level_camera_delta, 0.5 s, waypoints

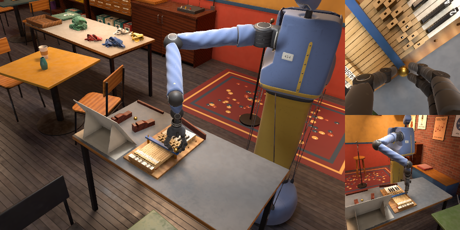R 46 1197 1448, 0 100 0, 98 0 19, 26, tips 0 -25 176, 15 24 178, -15 24 178. Base. Camera 1293, 1 55 84, 100 -2 0

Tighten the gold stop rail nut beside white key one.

R501500498500392500500t500501500i500500500m500500500
